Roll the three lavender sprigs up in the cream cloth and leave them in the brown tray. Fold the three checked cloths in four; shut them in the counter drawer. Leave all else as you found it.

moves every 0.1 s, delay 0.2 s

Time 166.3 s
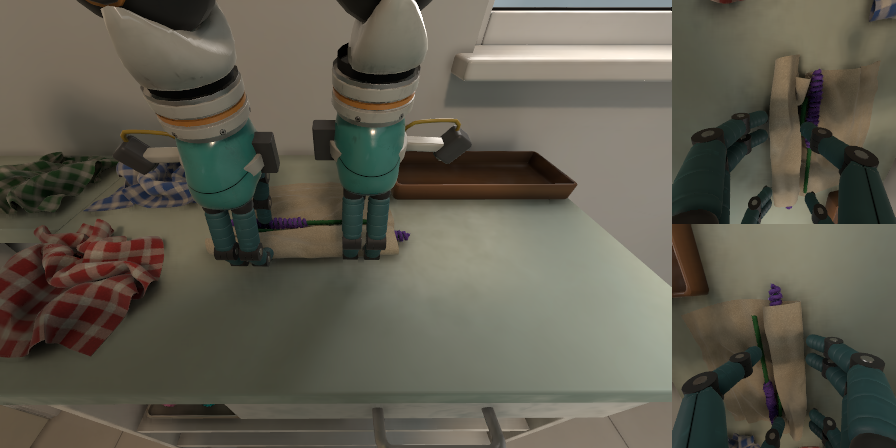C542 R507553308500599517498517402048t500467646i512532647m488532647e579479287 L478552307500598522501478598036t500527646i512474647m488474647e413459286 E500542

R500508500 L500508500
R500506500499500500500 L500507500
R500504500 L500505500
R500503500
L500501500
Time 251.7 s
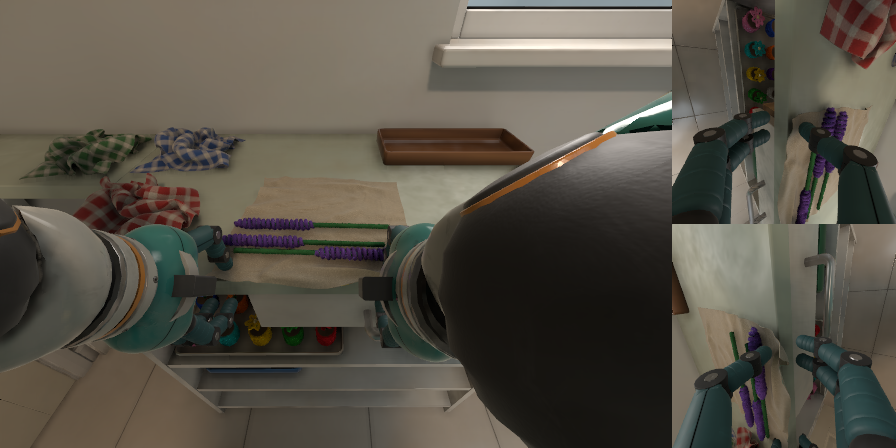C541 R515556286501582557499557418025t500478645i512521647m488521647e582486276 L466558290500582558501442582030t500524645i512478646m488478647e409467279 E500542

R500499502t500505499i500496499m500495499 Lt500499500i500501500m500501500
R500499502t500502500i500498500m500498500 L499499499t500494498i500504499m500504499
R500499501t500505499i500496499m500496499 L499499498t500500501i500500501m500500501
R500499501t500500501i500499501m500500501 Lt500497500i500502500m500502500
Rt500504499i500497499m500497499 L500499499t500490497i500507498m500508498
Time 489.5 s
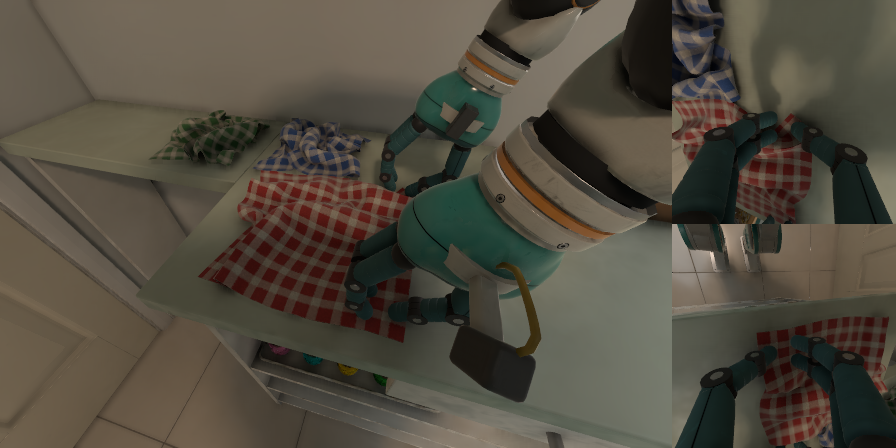C546 R511555278467594509409465524014t500484645i512515647m488515647e599469263 L524554326467594509591534476014t500516645i512485647m488485647e482468294 E515546

R502504499499500497500 L504503507499500497500
R503504499499500497500 L504503508499500497500
R504503498499500497500t500492503 L504504509499500497500t500507502
R503503498499500497500 L504504509499500497500
R502503498498500496500t500493503 L504504509499500497500t500506502
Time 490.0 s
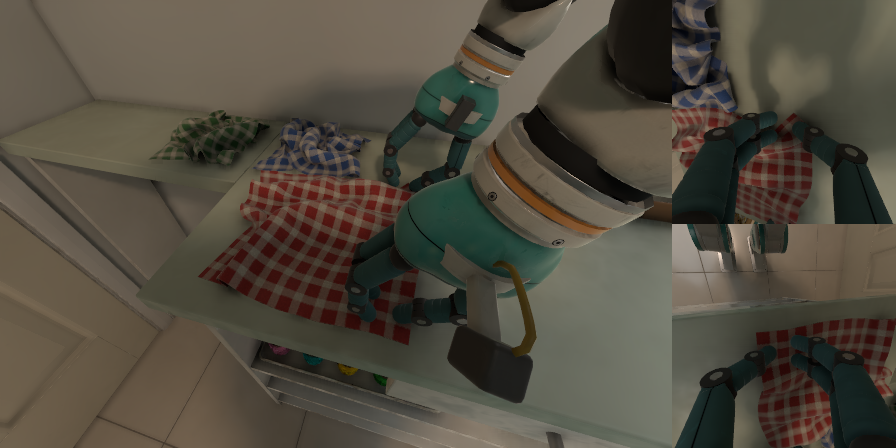C546 R512555277471595508408470524015t500483645i512515647m488515647e597468264 L526554330472596507592529475016t500518646i512485647m488485647e482469294 E515546

R503504498498501496500 L504504509499500497500
R503504498499501497500t500494502 L504503508500500497500t500505502
R502504498499500498500t500494502 L503503506500500498500
R502503498499500498500 L503503505500500498500t500504501
Rt500494502
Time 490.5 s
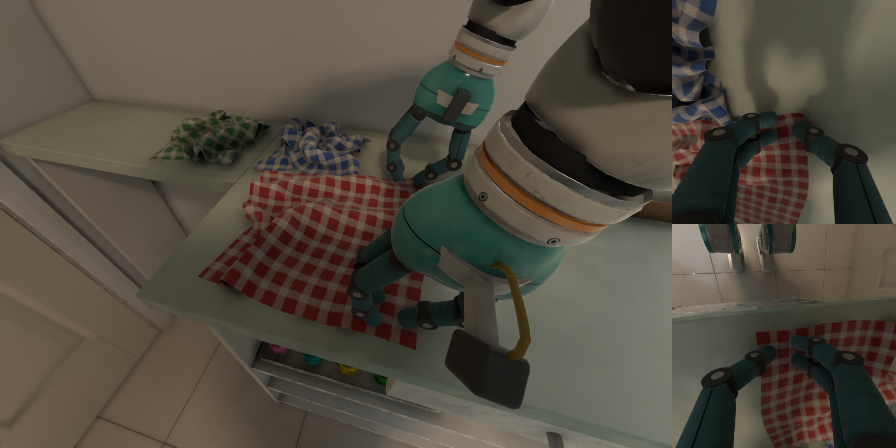C546 R513555276477597507406476525015t500483646i512515647m488515647e595467266 L528554334477597506594524475016t500518646i512485647m488485647e482471293 E515546

Lt500503501
Rt500495501
Rt500496501
Rt500494501i500502500m500502500 L499503500500499501500t500505501i500498500m500498500
R500502500499502500500 L498503500500494500500
R499502501499503500500t500491501i500504500m500504500 L498502499500489500500t500507501i500496500m500496500
R498502501500504499500t500491501 L497502499499486499500t500507501m500496500
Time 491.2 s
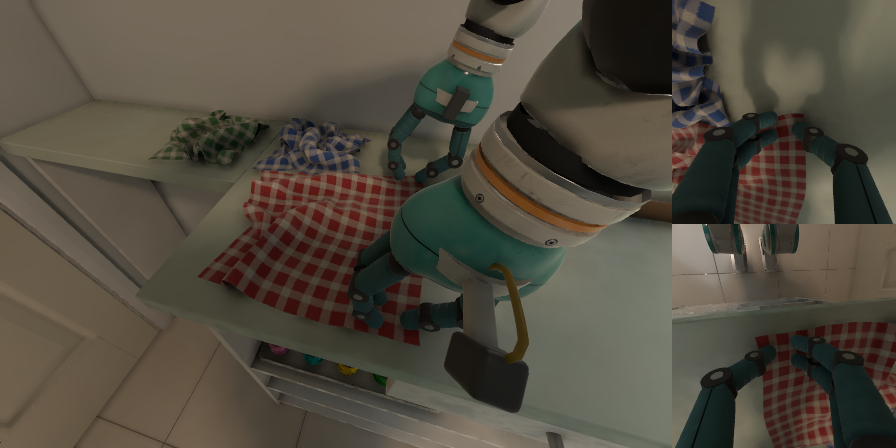C546 R513555276478597506406477525015t500483646i512516647m488515647e594467266 L529554335478597506594522475016t500518646i512485647m488485647e483472292 E515546

R498502501500505498500t500491501i500503500m500504500 L496502498500484499500t500508501i500496500m500496500
R498501501499504498500t500490501i500504500m500504500e493498504 L496502498500485498500t500509501i500496500m500496500
R498502501498503498500 L497502499500488497500t500508500
R498503501498502495500t500493500 L497503499500491495500
R498504501497501492500 L497505499500495492500
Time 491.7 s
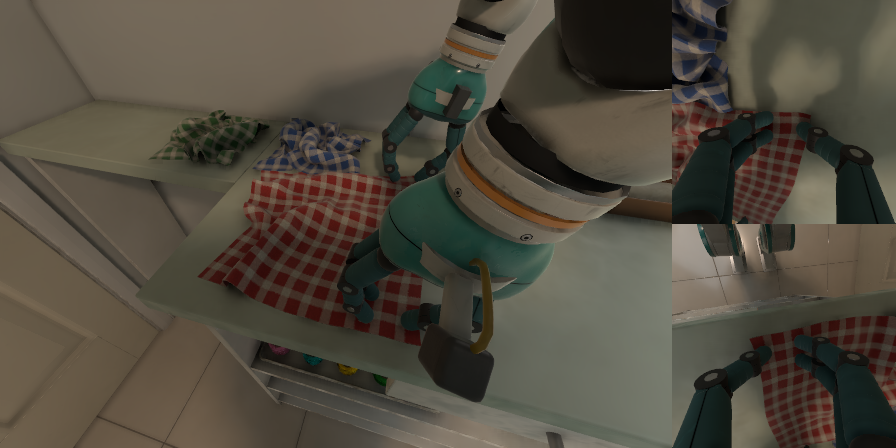C546 R512555277481598507407480532026t500477646i512520647m488520647e592466267 L527554334480598501598520499026t500523646i512480647m488480647e481472294 E515546

R498504501496500491500t500496500 L497505500500497490500t500504501
R499504500496500491500t500501501i500498500m500498500 L498505499500498491500t500499500i500504499m500504499
Rt500503501 L500504499500499495500t500489497i500510497m500510497
Rt500504501i500497500m500497500 Lt500480493i500516494m500516494
R502502499t500505500 L501502500t500475490i500519493m500519493
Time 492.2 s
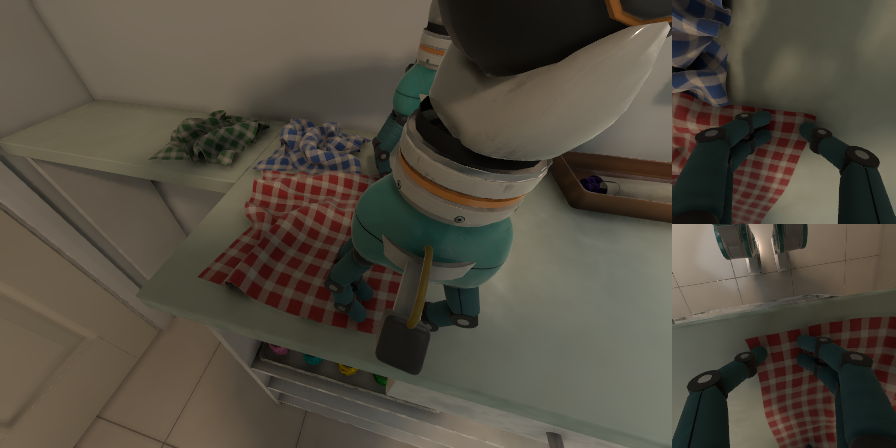C546 R511556277494600502406494534032t500473645i512522647m488522647e583465272 L526555334494600500599506508030t500525645i512478647m488479647e470468300 E515546

Rt500505500i500497500m500497500 Lt500481492i500516494m500516494
R501502499501500501500t500501500i500499500m500499500 L502500501500500501500t500491497i500509498m500509498
R501502499t500508497i500493498m500493498 Lt500515508i500489506m500489506
R501502499500500502500t500516494i500487495m500487495 L502501499500500501500t500513508i500488506m500488506
R501502499t500518493i500485495m500486495 L502500500t500512506i500491504m500490504
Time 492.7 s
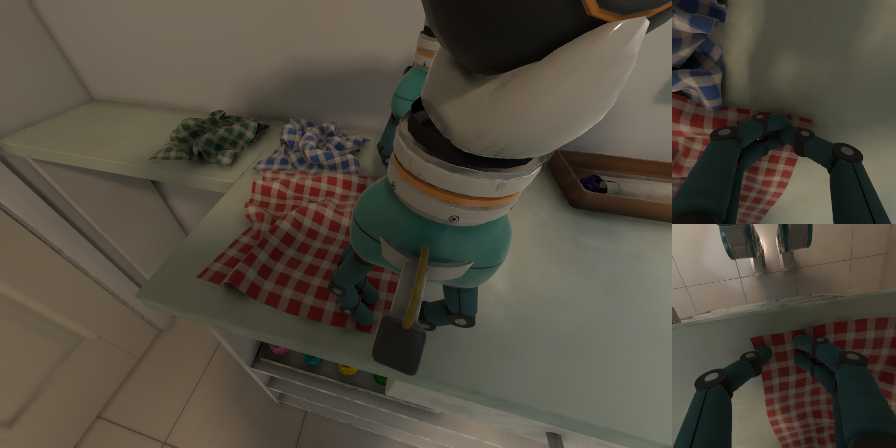C546 R512556277496600502406495534023t500478646i512518647m488518647e582465272 L527555334495600500600505509000t500503637i512496641m488497641e470469300 E515546

R501501499t500519492i500484494m500485494 L502500500500500501500t500504503
R502501499501500501500t500512495 L501502500499500502500t500501502i500501500m500501500
R502501500501501502500t500490506i500507504m500507504 L501502500t500497499i500504498m500505498
R502501500t500495504i500503503m500503503 L502503500500500501500t500489495i500510496m500511496
R501500500500500501500t500492506i500507504m500507504 L502503500500500501500t500481490i500516493m500517493
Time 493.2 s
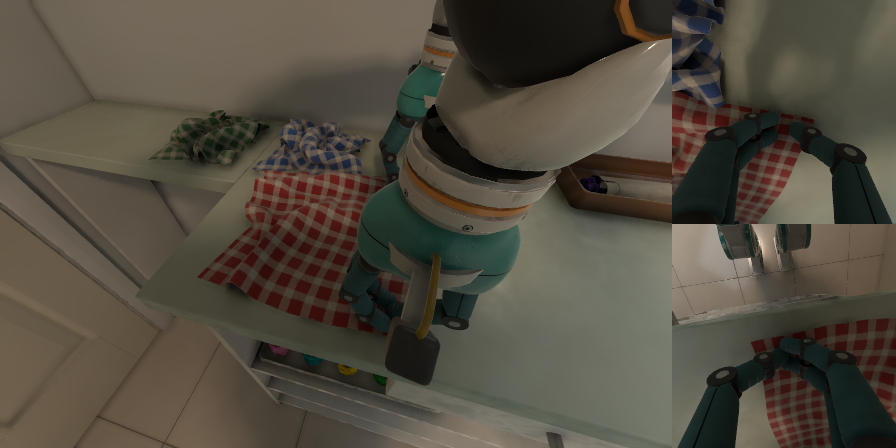C546 R513556276494600503406493534000t500497639i512504642m488504642e584465271 L528555334493600499599507509010t500514644i512487646m488486646e472469299 E515546

R501500499t500497502i500502501m500502501 Lt500481490i500516493m500516493
R502501499t500507498i500493498m500494498 L501501500500500501500t500486493i500512495m500512495
R502502499500500501500t500516491i500485493m500485493 L502501500t500490496i500509497m500509497
Rt500520489i500482492m500483492 L502501500500500501500t500507506i500496504m500497504
R501501500t500497504i500500503m500501503 Lt500506506i500497504m500498504
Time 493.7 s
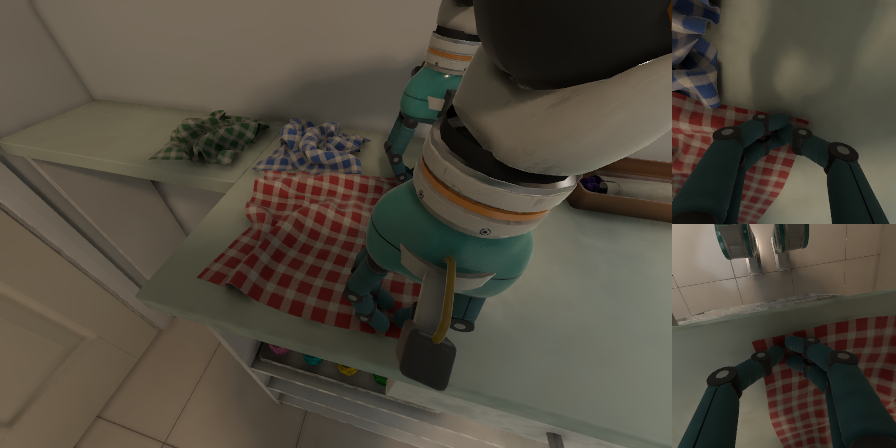C546 R514556276492600503406491534000t500492643i512508645m488509645e586466270 L529556334491600499599509509000t500502639i512497642m488497642e475471297 E515546

Lt500504504i500499503m500500503
Rt500496504i500500502m500501503 Lt500500502i500502501m500502501
R501502500500500500500t500500502i500497501m500497501 Lt500498501i500504500m500504500
Rt500502502m500496501 Lt500498501i500505500
Rm500495500 Lt500497501
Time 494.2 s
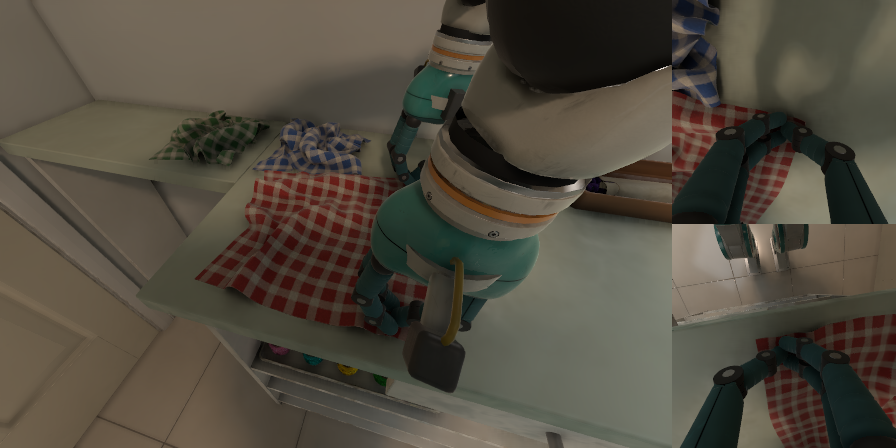C546 R514556276491600503406490534000t500496644i512503646m488506646e587466270 L529555334491600499599509509000t500505644i512495647m488496647e476471297 E515546

Rt500501500i500498499m500497499 Lt500497499i500504498m500505498
Rt500511494i500489495m500489494 Lt500486493i500512494m500513494
R500504500t500520488i500481490m500481490 Lt500478486i500519489m500521489
Rt500524484i500478488m500478488 Lt500476484i500521488m500522487
Lm500521488
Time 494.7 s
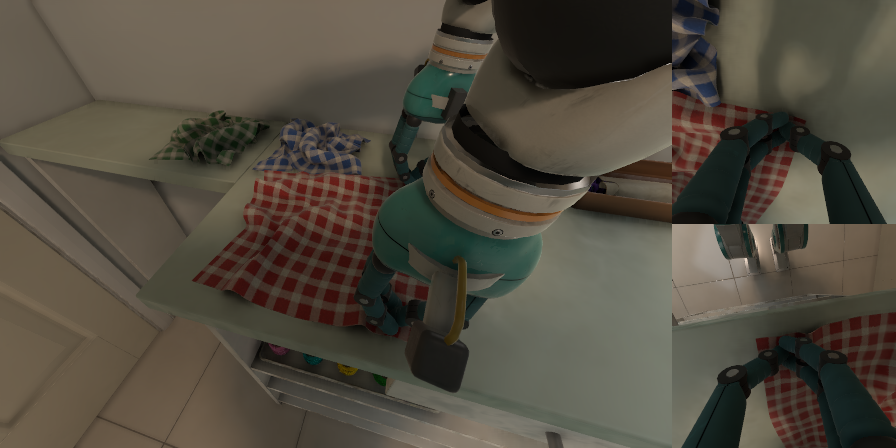C546 R514556276491599503406490534000t500497645i512503647m488503647e587466270 L529555334491600499599509509000t500503645i512497647m488497647e476471297 E515546

Lt500479486m500520489
Rt500522486 Li500518490
hold
hold
hold
Rt500521486
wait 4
R501499500500499499500 L500500500
R501496500t500520487i500482490m500482490 L500497499500499499500t500480487i500517490m500518490
R500493500500498498500t500519488m500483490 L499493499500499498500t500481488i500516491m500517491
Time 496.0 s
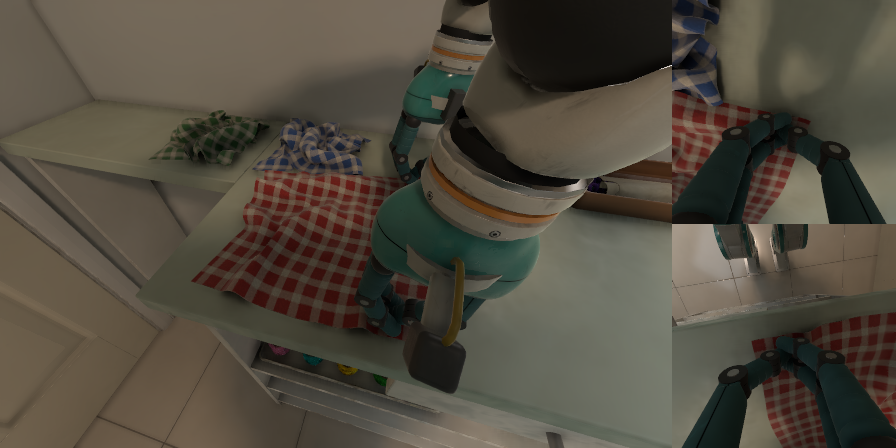C546 R514556276491600503406490534000t500500643i512500646m488500646e587466270 L529555334491600499599510509000t500500643i512500646m488501646e476471297 E515546

R500490500499498498500t500519489i500483491m500484491 L498490499500499498500t500482489m500516491
R499489500499497498500t500518489 L498490499500499498500
R500490501499497498500t500495502i500503501m500504501 L498490499500499498500i500515492m500516491
R500491501499496498500i500505501m500505501 L498491498500499498500t500505502i500496501m500496501
R500491501499496497500t500495501 L497492498500498497500m500495501
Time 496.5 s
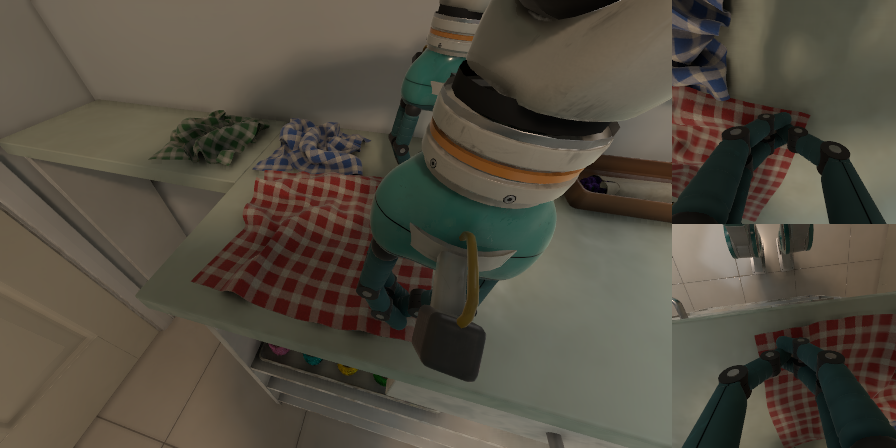C546 R514551276494600502405494530000t500499644i512500646m488500646e586462270 L529551333494600500599506510000t500501643i512500646m488500646e472467299 E515546

R501492501499495497500t500495500i500504500m500504500 L497493498500497497500t500506502i500495501m500494501
R502494502500494497500t500494500i500504500m500504500 L496494498500497498500t500506501i500496500m500495500
R503495503500493497500t500489501i500510500m500510500 L495495498501496498500t500511500i500490500m500490500
R504495504500492497500t500494501i500506500m500505500 L494495497501494497500t500506500i500495500m500495500
R505494504501490497500t500492501i500509500m500508500e497489500 L493495497502493497500t500508500i500491500m500491500e486486504
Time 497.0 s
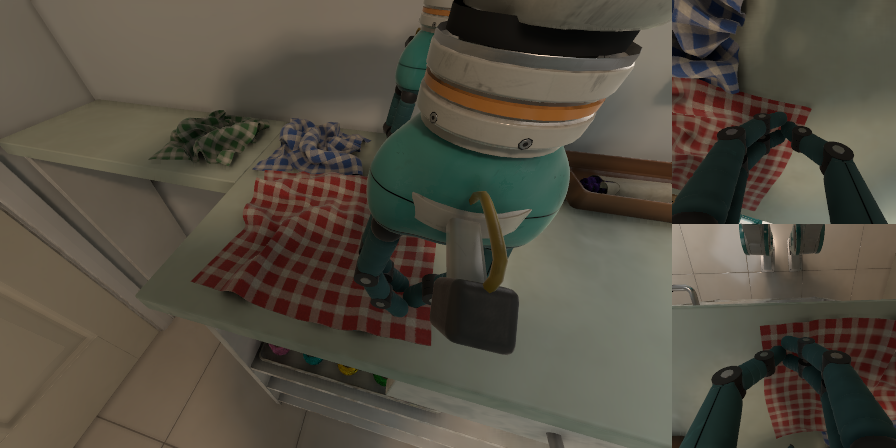C546 R515547277499600501402499521000t500492644i512506647m488506647e584458271 L527546332498600500599502515000t500507645i512494647m488494647e466462302 E515546

R507494504501489496500t500496500i500505500 L492495496502492497500i500495500m500495500
R508494506501488496500t500494500i500506500m500506500 L491494494502492497500t500506500i500493500m500494500
R508495507501487496500t500497500 L490495494502491496500i500496500
R509495507502486496500t500496500i500504500m500504500 L489495495502490496500t500504500i500496500m500496500
R510495507502485495500t500496500i500504500m500504500 L488495494502489496500t500504500i500496500m500496500
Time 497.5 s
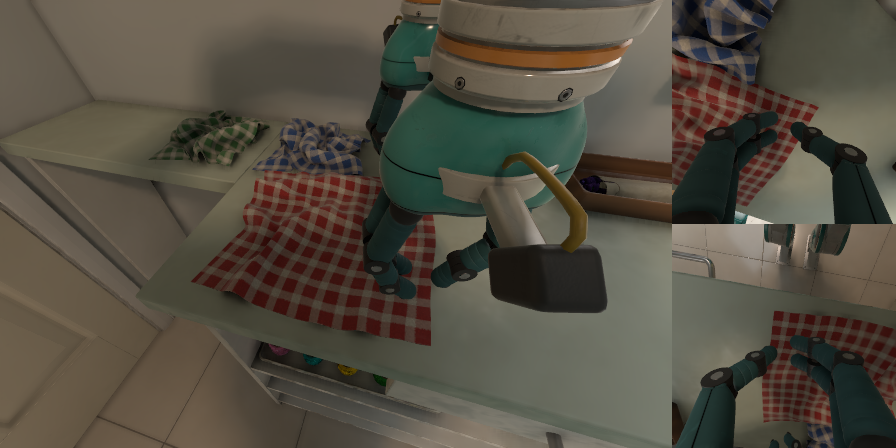C546 R519544280505600503400505500015t500483645i512515647m488515647e583453271 L523543330504600505596495529015t500517645i512485647m488485647e457455304 E515546

R511495508502484495500t500496500i500504500m500504500 L488495494503488497500t500504501i500496500m500495500
R511494509503484496500t500496500i500504500m500504500 L487495494503487497500t500504500i500496500
R512495508503484496500t500496500i500504500m500504500 L487495493503487496500t500504500i500496500m500496500
R513496508502483495500t500496500i500504500m500504500 L487495493503487496500t500504500i500496500m500496500
R513495509503483495500t500496500i500504500m500504500 L487496493503487496500t500504500i500496500m500496500
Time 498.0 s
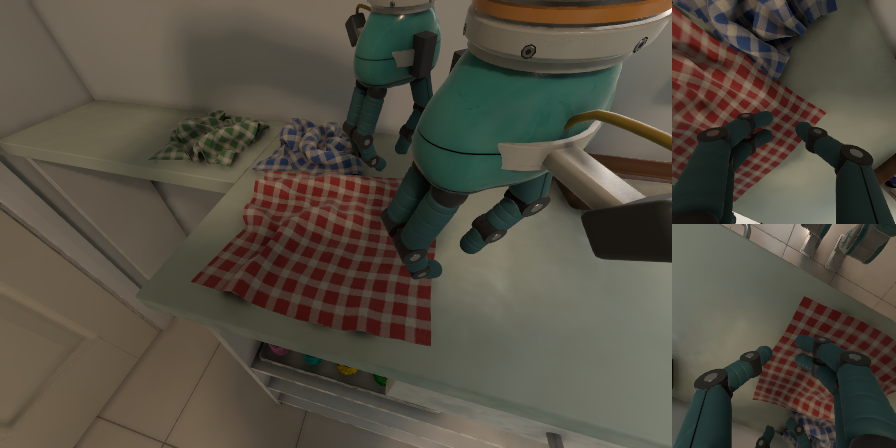C546 R524541285511599510405513472026t500478645i512521647m488521647e584449270 L517540327510599512586486549026t500522645i512479647m488479647e448448305 E515546

R513495509503483495500t500496500i500504500m500504500 L487496493503487496500t500504500i500496500m500496500
R513496510503482495500t500496500i500504500m500504500 L486496493503486496500t500504500i500496500m500496500
R513496510503482495500t500496500i500504500m500504500e504490496 L486496493503486496500t500503500i500496500m500496500
R513496509503483495500t500496500i500504500m500504500e505489495 L487496493503486497500t500504500i500496500m500496500
R513496509503483495500i500504500m500504500 L487496493503487497500i500496500m500496500
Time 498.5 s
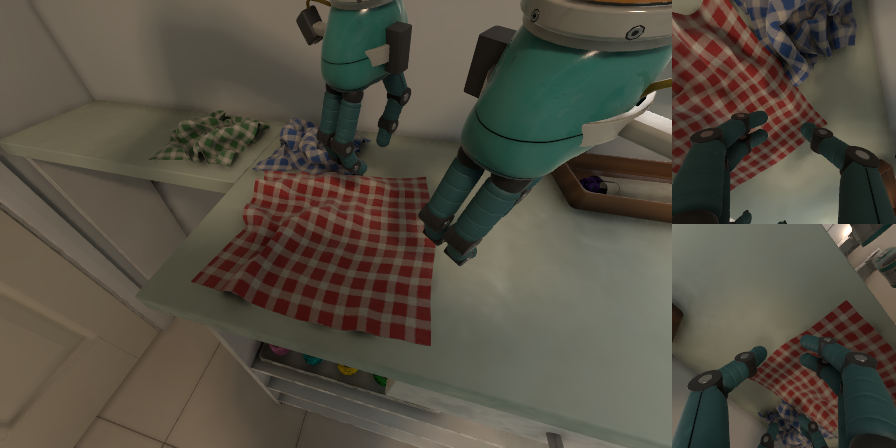C546 R532539290515597520421524443037t500472645i512526647m488526647e587444268 L509538323513597521570476567037t500528645i512474647m488474647e440441304 E515546

R513497508502484496500t500496500i500504500m500504500 L487497494503487497500t500504500i500496500m500496500
R513498509502484496500i500504500m500504500 L487498494503487497500t500504500i500496500m500496500
R512497509503485496500t500496500i500504500m500504500 L488497494503488497500t500504500i500496500m500496500e492495499
R511497508503485496500t500496500i500504500m500504500 L489498494502488497500t500504500e493496499
R511498507502486496500t500496500i500504500m500504500 L490498494502489497500t500504500i500496500m500496500e493499499
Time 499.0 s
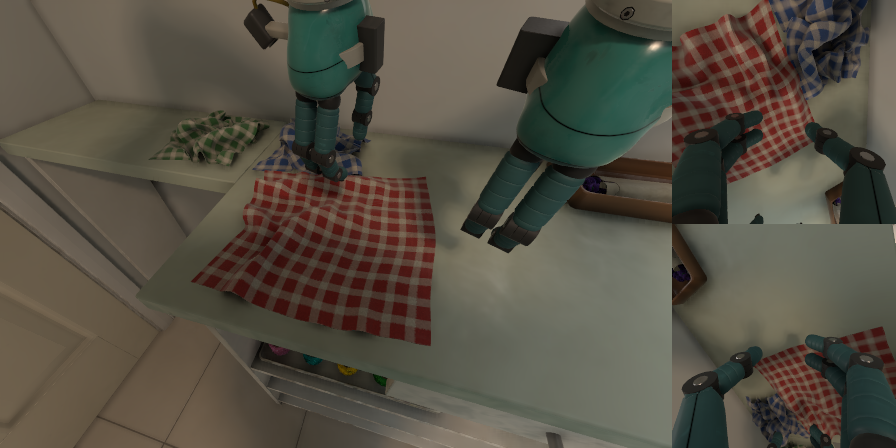C546 R539537295515595529445532423048t500467645i512532647m488532647e591440265 L503536320513594530550467580048t500533645i512468647m488468647e434438304 E515546

R511498507502487497500t500496500i500504500m500504500 L490497495503490497500t500504500i500496500m500496500e493500499
R510499507502488497500t500496500i500504500m500504500 L491499495502490497500t500504500i500495500m500495500e494500500
R509499506502489497500t500496500i500504500m500504500 L492500495502491498500e496502500
R508499506502491498500t500496500i500504500m500505500 L493499497502492498500t500504500i500495500m500495500e496501500
R507499505502492498500 L494499497501494498500
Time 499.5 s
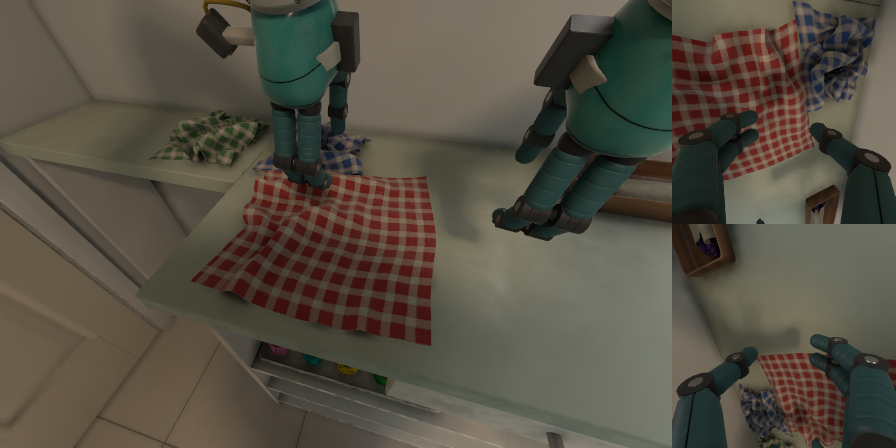C546 R544536299512592536467538414058t500461645i512537647m488537647e596437262 L497535317512592537531461587058t500538645i512463647m488463647e430437303 E515546

L496501498500496500500
Rm500501500 Li500499500
Ri500501500 L500500500500500500500t500501500
hold
hold
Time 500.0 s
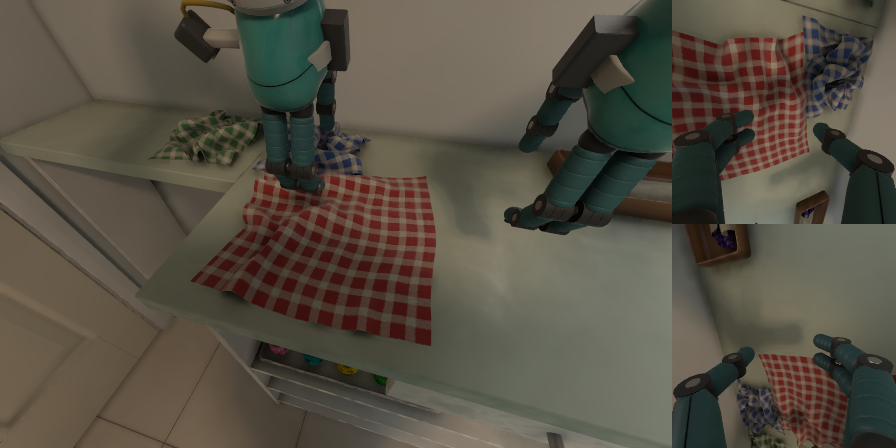C546 R547535301510591540476541412065t500458645i512540647m488541647e598436260 L495534316510591539523459588065t500541645i512459647m488459647e429437303 E515546

hold
B494504500
B485512499
B474520498
B466526498
B462530498
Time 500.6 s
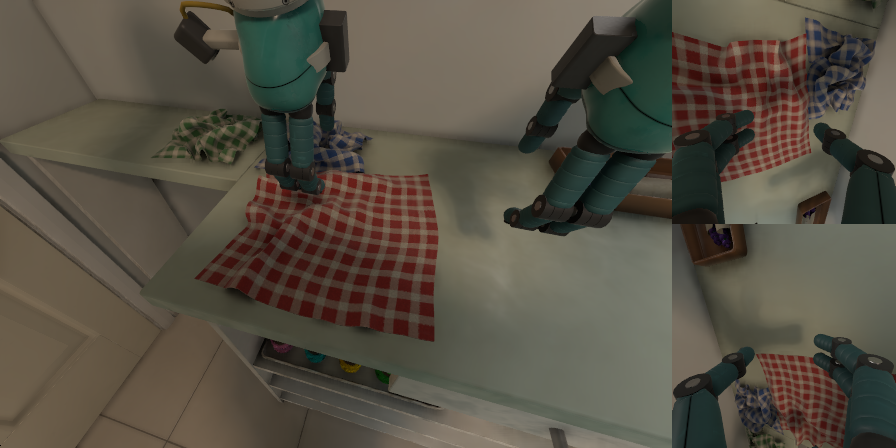C546 R545536300510591539476540412065t500458645i512541647m488541647e596437258 L494534315510592539524460589066t500542645i512459647m488459647e427437302 E515546

L500500499 B462530497
B465528497
B472522498
B481515499
B491507499
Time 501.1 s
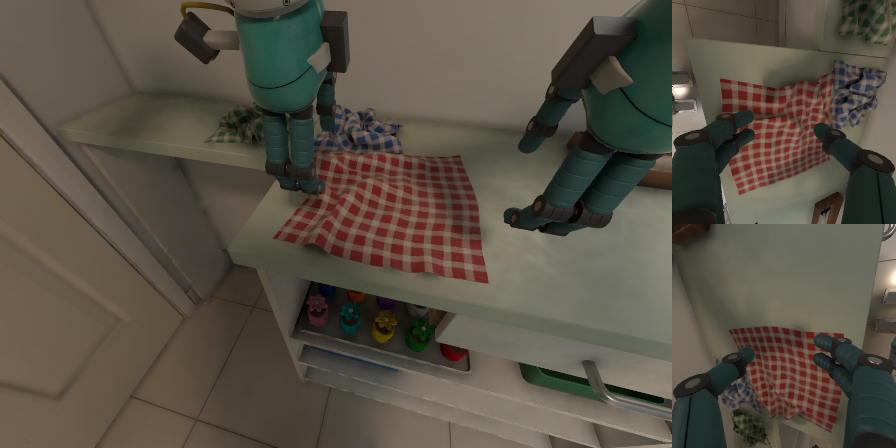C547 R542539293511591539476541412065t500458645i512541647m488541647e593440252 L491538308511591539523459588066t500542645i512459647m488459647e425441295 E515546

hold
hold
hold
hold
R499499499
